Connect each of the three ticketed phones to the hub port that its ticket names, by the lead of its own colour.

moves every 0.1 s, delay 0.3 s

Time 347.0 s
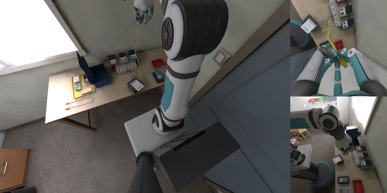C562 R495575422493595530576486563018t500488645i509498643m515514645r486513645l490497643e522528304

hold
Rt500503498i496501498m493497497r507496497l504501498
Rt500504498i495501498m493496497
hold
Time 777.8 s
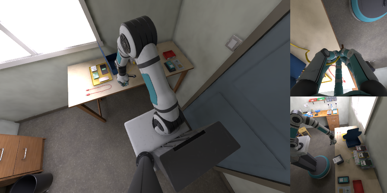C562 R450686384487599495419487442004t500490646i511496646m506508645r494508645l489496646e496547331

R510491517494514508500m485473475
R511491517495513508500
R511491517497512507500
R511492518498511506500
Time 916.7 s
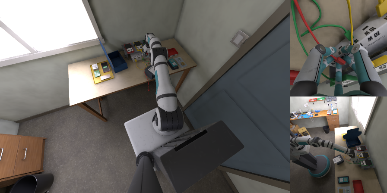C562 R505688486492594532477467592034t500475647i525492646m515521646r486520646l477493647e519598369

R501502497m503502501r496504502
Rm501500501r497502502
Rm500498501
Rm500497500r498500501
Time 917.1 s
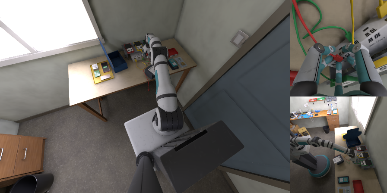C562 R505689485492595532477467592045t500473647i527491646m520528647r483525646l474491647e519597369

Rm499496500
Rm498495500r499499501
Rm498495500r500498501
Rm497494499
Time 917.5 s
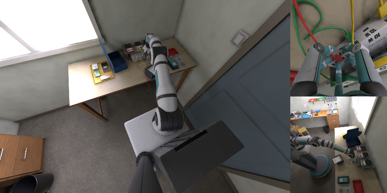C562 R505688485492594532477467592046t500472647i527491646m520528647r482526647l473491647e519597369

Rm497494498r501498500
Rm496493498r501498500
R501503497498503499500
R502504496497506499500m497495498r501497499
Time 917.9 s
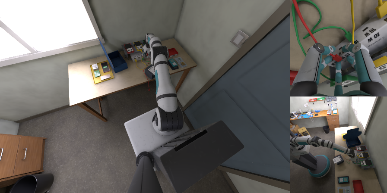C562 R505688485492594532477467592045t500472647i527491646m519526648r482525648l473491647e519596369

R502504495496507500500r501497499
R503504495496507501500m497496499r501496499
R502504496497505501500
R502504496r500495499
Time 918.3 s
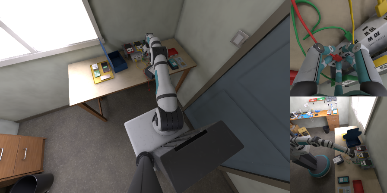C562 R506688485494595531482468593041t500472647i527491646m517522647r483524647l473491647e519598369

R502504496498501500500m498499500r499494499
Rm498500500
R501504497
Rr499495499
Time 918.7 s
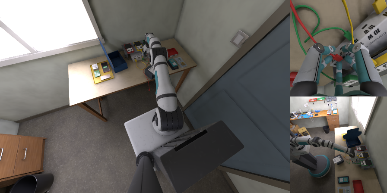C562 R506688485495595529487470595039t500472647i527491646m516520646r484524647l473491647e519598369

Rm499501500
Rr498495499
Rm499502500
hold
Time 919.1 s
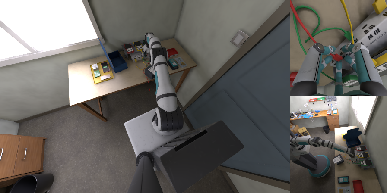C562 R506688485495596529488471595038t500472647i527491646m516521646r484523647l473491647e519599369

Rm500502500
hold
hold
Rm501501500
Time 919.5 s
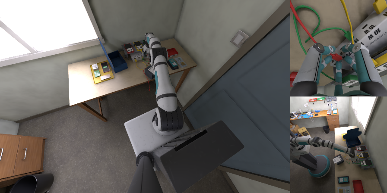C562 R506688485495596529488471595038t500472647i527491646m515522646r484522646l473491647e519599369

R501504497500500501500m501500500
R501504496502501501500r498497500
R500503496504502501500
R500501496507502501500r497497501
